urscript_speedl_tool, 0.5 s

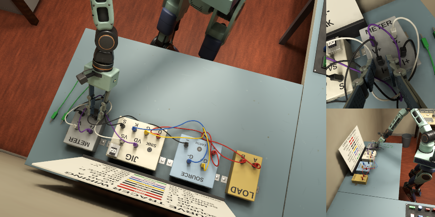R -247 892 264, -26 77 -59, -91 0 41, 26. Base. Camera 1772, -1 95 30, 100 1 0

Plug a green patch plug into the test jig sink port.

speedl(in_tool([0.069, 0.000, -0.134, 0.00, 0.00, 0.00]), a=5)
rq_move(207)
set_base([0.000, 0.000, 0.000])
